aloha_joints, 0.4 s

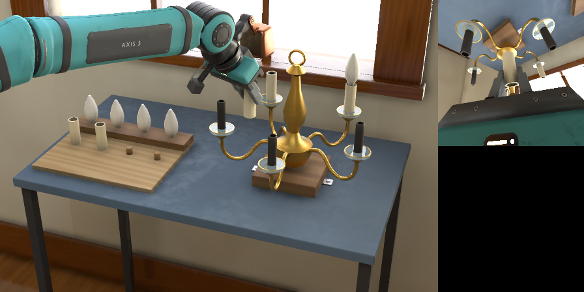R joints 30 -6 105 4 47 -6, 635 -324 248, 51 -24 -83, 43 90 0, 25. Base. Camera -699 -711 912, 82 28 -49, 32 -95 -1
[0.530, -0.104, 1.832, 0.066, 0.818, -0.112, 0.23, 0.000, 0.000, 0.000]

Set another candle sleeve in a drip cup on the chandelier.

[0.654, 0.020, 1.663, 0.032, 0.855, -0.063, 0.18, 0.000, 0.000, 0.000]
